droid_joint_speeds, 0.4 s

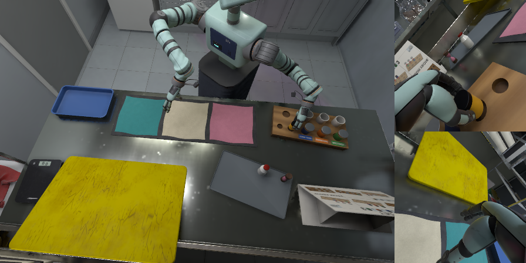R joints 117 28 -90 83 -130 86 -121, 557 63 194, 0 0 -100, 100 0 0, 81, tips 13 -10 103, 18 89 104, 3 90 105. L joints -38 20 71 129 95 -87 14, 135 579 66, 13 6 -99, -88 -44 -14, 32, tips 12 -16 104, 17 -60 105, 3 -60 106. Torso joints 228. Base. Camera 906 530 1055, -33 -29 -90, -68 73 1

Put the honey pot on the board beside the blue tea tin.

[0.00, 0.00, 0.00, 0.00, 0.00, 0.00, 0.00, 0.00, 0.000, 0.000, 0.000, 0.000, 0.000, 0.000, 0.000, 0.000, 0.000, 0.02, 0.00, -0.02, -0.01, -0.03, 0.00, -0.04, 0.79, 0.000, 0.000, 0.000, 0.000, 0.000, 0.000, 0.000, 0.000, 0.000, 0.000, 0.000, 0.000, 0.000]
